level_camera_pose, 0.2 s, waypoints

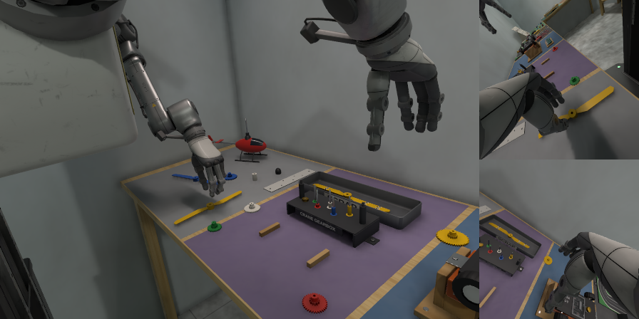R 227 151 464, 0 100 0, 83 0 56, 104, tips 9 -10 133, 25 112 135, 7 113 135, -11 113 131. L -129 365 790, 0 100 0, -63 0 78, 33, tips 15 -26 134, 26 -75 135, 7 -76 135, -11 -43 72. Base. Camera 424, -4 34 94, 99 12 0
R557538366500600500583500556104t500500500i500500500m500500500r500500500 L468591447500600500437500578033t500500500i500500500m500500500r500500500 B500500500

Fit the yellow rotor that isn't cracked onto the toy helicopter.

L466599446500600500437500578026t500497500i500503500m500504500r500501499
